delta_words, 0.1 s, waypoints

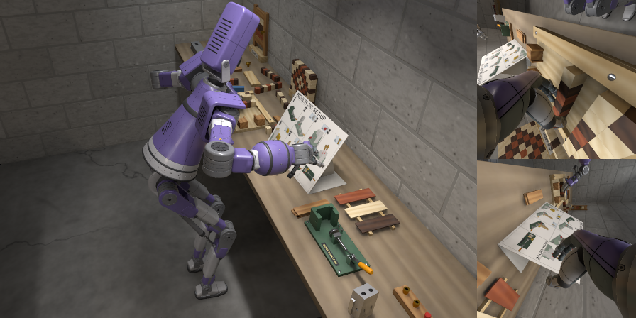R 309 941 1271, 75 62 26, -33 0 95, 44, tips 15 17 125, 24 76 125, 6 76 125, -10 40 66. L 10 1090 2013, 63 66 41, -30 -28 91, 43, tips 15 -18 124, 24 -76 125, 7 -76 125, -10 -41 62. Base. Camera 1966, 0 59 81, 100 0 0

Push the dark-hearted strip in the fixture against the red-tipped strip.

R right 0 open 1t500500500i500499500m500500500r500500499 L left 14 up 2 away 40 tipaway 3 tipleft 1 open 1t500500500i500500500m500500500r500501504 B500500500
